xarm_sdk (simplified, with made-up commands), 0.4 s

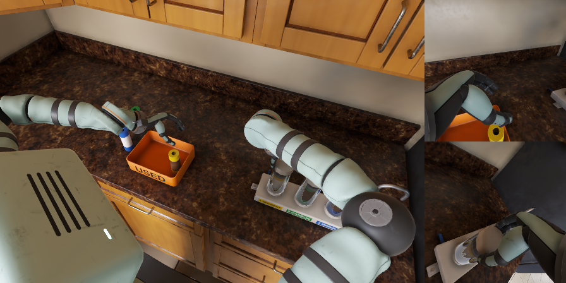R 545 -212 174, 0 2 -100, 51 -86 -2, 51, tips 13 7 105, 18 71 105, 3 71 105. L 487 122 190, 10 -66 -74, -99 -15 0, 52, tips 12 -7 104, 18 -72 105, 3 -71 105. Base. Camera 78 -210 777, 57 29 -77, 46 -89 1
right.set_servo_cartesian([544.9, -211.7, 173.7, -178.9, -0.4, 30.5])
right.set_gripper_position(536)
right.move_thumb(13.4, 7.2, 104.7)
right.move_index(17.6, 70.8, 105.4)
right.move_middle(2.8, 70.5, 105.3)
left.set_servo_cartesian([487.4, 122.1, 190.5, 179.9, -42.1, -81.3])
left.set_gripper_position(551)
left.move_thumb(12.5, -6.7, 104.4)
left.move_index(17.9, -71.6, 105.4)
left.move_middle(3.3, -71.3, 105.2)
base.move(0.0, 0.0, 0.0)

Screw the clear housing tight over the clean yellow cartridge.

right.set_servo_cartesian([544.0, -211.9, 173.7, -179.7, 0.1, -5.9])
right.set_gripper_position(378)
right.move_thumb(13.6, 25.1, 102.7)
right.move_index(17.1, 57.1, 104.4)
right.move_middle(3.8, 63.6, 104.4)
left.set_servo_cartesian([487.6, 122.2, 190.5, 179.9, -42.2, -81.3])
left.set_gripper_position(556)
left.move_thumb(12.6, -5.9, 104.7)
left.move_index(17.9, -72.4, 105.4)
left.move_middle(3.3, -72.1, 105.3)
base.move(0.2, -0.1, 0.0)
